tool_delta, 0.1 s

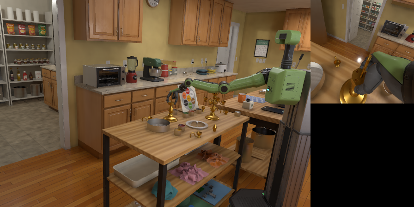R 164 482 1857, -20 95 -24, -77 0 63, 54, tips 15 10 124, 24 78 125, 6 80 125, -10 43 56. Base. Camera 640, 1 26 97, 100 -5 0

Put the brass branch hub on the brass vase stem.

R499499501500500500485t501519498i499490499m500493499r500500500 B500500500
